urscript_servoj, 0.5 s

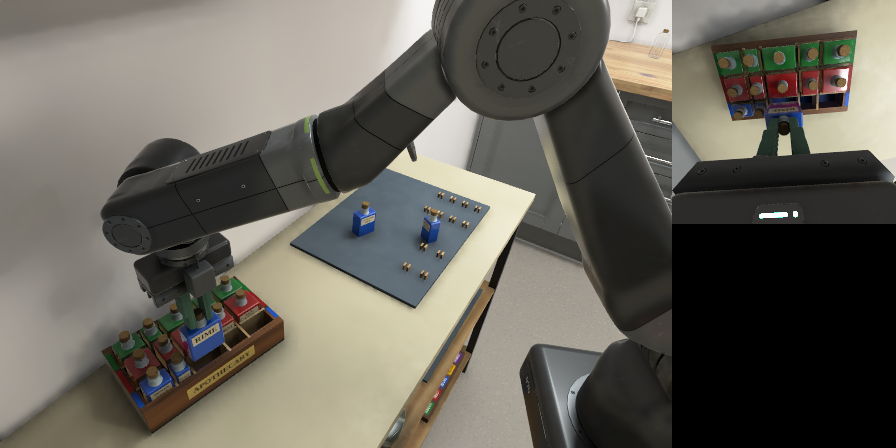R joints -5 50 63 0 67 41, 675 -10 147, 0 0 -100, -59 -81 0, 15. Torso joints 470. Base. Camera 432 375 638, 10 -79 -61, -99 -16 4
servoj([-0.0903, 0.8813, 1.1012, 0.0009, 1.1610, 0.7240])
rq_move(221)
set_torso([0.470])
set_base([0.000, 0.000, 0.0000])

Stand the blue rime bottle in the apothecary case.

servoj([-0.0897, 0.9028, 1.1094, 0.0009, 1.1318, 0.7226])
rq_move(254)
